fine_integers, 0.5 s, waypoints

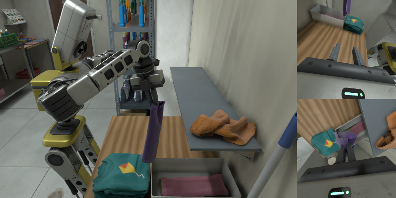R 463 -281 1213, 24 -1 -97, 94 -23 24, 8. L 394 178 1061, 4 -91 -42, -100 -5 2, 39. Base. Camera 462 -931 1559, -3 89 -45, 100 3 -1
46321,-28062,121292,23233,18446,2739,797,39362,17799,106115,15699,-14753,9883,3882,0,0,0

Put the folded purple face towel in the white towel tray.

49687,-35225,120307,20205,20263,3578,475,39108,16716,107352,14164,-14144,10645,3882,-2,-2,2
